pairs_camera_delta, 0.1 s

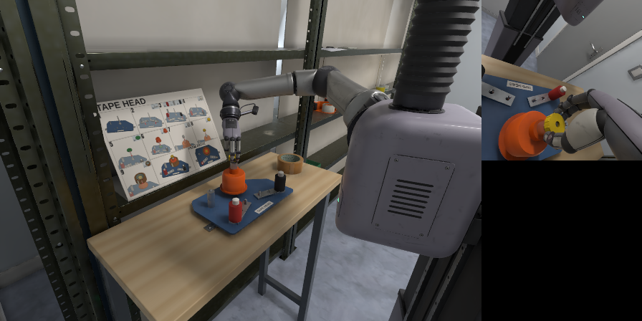R -20 -14 812, -3 91 41, 6 41 -91, 25, tips 12 20 105, 20 57 105, 5 57 105, -8 37 47. Base. Camera 1370, 2 -91 -41

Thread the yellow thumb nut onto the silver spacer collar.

position x=+0 y=+0 z=+0 rotation rx=-0.2 ry=+4.8 rz=+2.2 grip=-15 thumb thumb_x=+1 thumb_y=+12 thumb_z=-3 index index_x=-1 index_y=-5 index_z=-1 middle middle_x=+1 middle_y=-6 middle_z=-1 ring ring_x=+0 ring_y=+0 ring_z=+0 | base forward=+0 left=+0 turn_left=+0.0
